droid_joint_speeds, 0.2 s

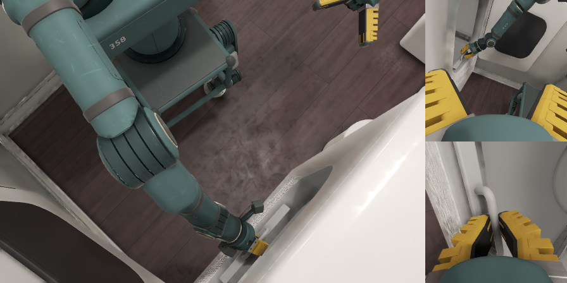R joints 6 97 -14 62 140 25 -68, 679 -117 479, 62 30 -73, 73 14 67, 6. L joints 49 51 -1 112 54 70 20, 404 272 766, 28 -94 -19, -93 -32 20, 87. Torso joints 24. Camera 560 -169 1435, -17 12 -98, 59 80 0

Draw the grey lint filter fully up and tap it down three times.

[-0.28, -0.64, -0.09, 0.82, 0.20, 0.13, -0.08, 1.00, -0.01, 0.01, 0.00, -0.01, 0.00, -0.01, 0.01, 0.00, 0.001]
